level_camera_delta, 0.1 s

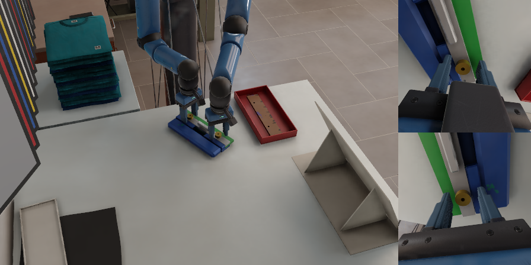R -40 1144 1249, 0 100 0, -73 0 -69, 46. L 72 1144 1150, 0 100 0, 95 0 33, 46. Camera 1186, 0 70 71, 100 0 0

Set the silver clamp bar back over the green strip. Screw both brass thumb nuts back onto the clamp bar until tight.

R500480500495499497500 L500486500
